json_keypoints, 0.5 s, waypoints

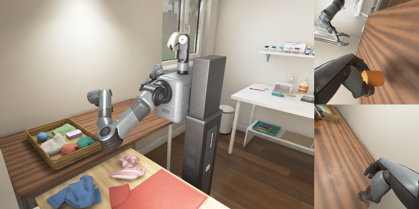R 514 -184 886, -6 -2 -100, 90 42 -7, 50, tips 17 14 124, 27 80 125, 6 80 125, -16 80 121. L 497 237 838, 54 -2 -84, 3 100 0, 42, tips 17 -16 124, 26 -75 124, 6 -74 124, -15 -69 121. Base. Camera -560 910 1378, 61 -70 -36, -75 -66 2
{"right": {"points": [521.6, -181.0, 1006.2, 482.4, -198.8, 888.9, 545.3, -169.3, 884.1], "thumb": [16.6, 13.5, 123.7], "index": [26.5, 79.7, 124.6], "middle": [5.6, 79.8, 124.6], "ring": [-15.5, 79.8, 121.1]}, "left": {"points": [432.4, 239.1, 939.5, 497.8, 267.9, 838.3, 495.9, 206.1, 838.3], "thumb": [16.7, -16.2, 123.7], "index": [26.1, -75.0, 124.5], "middle": [5.6, -74.1, 124.4], "ring": [-14.5, -68.7, 121.2]}, "base": [0.0, 0.0, 0.000]}

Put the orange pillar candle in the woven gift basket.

{"right": {"points": [521.3, -180.8, 1006.4, 481.9, -198.7, 889.0, 545.2, -168.9, 884.2], "thumb": [16.7, 13.2, 123.7], "index": [26.2, 79.4, 124.6], "middle": [5.6, 79.5, 124.6], "ring": [-15.2, 79.2, 121.1]}, "left": {"points": [414.8, 277.2, 980.9, 475.4, 308.3, 879.4, 480.9, 261.6, 879.2], "thumb": [17.8, -24.5, 122.8], "index": [25.2, -67.7, 123.4], "middle": [5.6, -72.2, 124.1], "ring": [-14.8, -69.4, 121.3]}}
